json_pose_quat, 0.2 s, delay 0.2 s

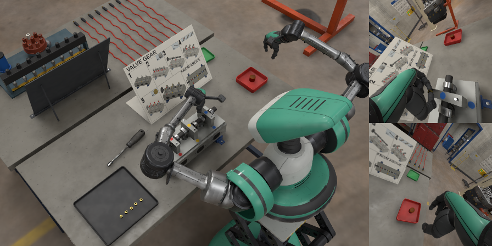R 472 -399 250, 0 0 -100, 97 -25 0, 23, tips 15 21 125, 15 73 125, 6 44 74, -10 40 66, -21 39 59. L 496 -2 155, 0 1 -100, -69 72 1, 0, tips 17 -36 106, 19 -55 108, 7 -45 63, -10 -43 56, -22 -42 51. Base. Camera -263 698 1404, 47 -38 -80, -65 -76 -2
{"right": {"position": [0.472, -0.399, 0.250], "rotation": [0.000, -0.791, -0.612, 0.001], "gripper": 0.023, "thumb": [0.015, 0.021, 0.125], "index": [0.015, 0.073, 0.125], "middle": [0.006, 0.044, 0.074], "ring": [-0.010, 0.040, 0.066], "little": [-0.021, 0.039, 0.059]}, "left": {"position": [0.496, -0.002, 0.155], "rotation": [0.002, -0.372, 0.928, 0.005], "gripper": 0.000, "thumb": [0.017, -0.036, 0.106], "index": [0.019, -0.055, 0.108], "middle": [0.007, -0.045, 0.063], "ring": [-0.010, -0.043, 0.056], "little": [-0.022, -0.042, 0.051]}, "base": [0.000, 0.000, 0.000]}

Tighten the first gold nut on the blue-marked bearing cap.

{"right": {"ring": [-0.010, 0.040, 0.065], "little": [-0.021, 0.039, 0.060]}, "left": {"position": [0.497, -0.004, 0.156], "rotation": [-0.003, 0.004, 1.000, 0.003], "thumb": [0.019, -0.041, 0.103], "index": [0.020, -0.048, 0.104], "ring": [-0.011, -0.043, 0.056], "little": [-0.021, -0.041, 0.051]}}
